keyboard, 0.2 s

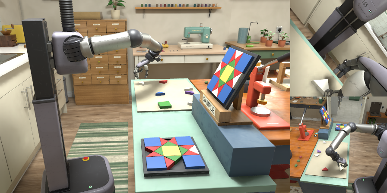R -23 407 1412, 0 100 0, -99 0 -11, 36, tips 12 15 104, 20 64 106, 6 64 105, -9 34 56. Base. Camera 1269, 0 36 93, 100 0 0

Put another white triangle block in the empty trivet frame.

> f12
